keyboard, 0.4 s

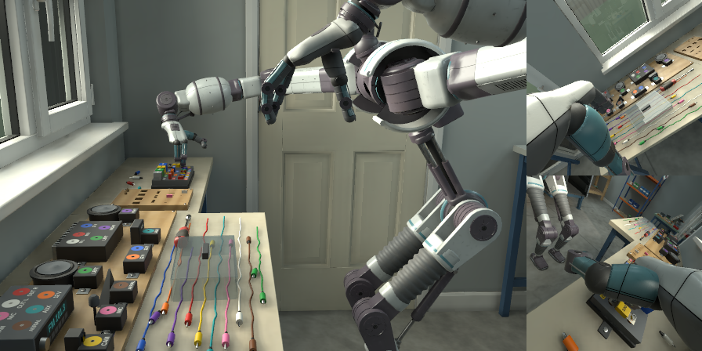R -316 445 1897, 2 100 0, 31 -1 -95, 0, tips 116 60 78, 26 81 137, 9 54 93. L 86 118 920, 0 100 1, 100 0 -1, 119, tips 22 14 152, 30 -130 154, 6 -130 154. Base. Camera 487, 0 25 97, 100 0 0

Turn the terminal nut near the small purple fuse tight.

R> d4 r1 s5 e27
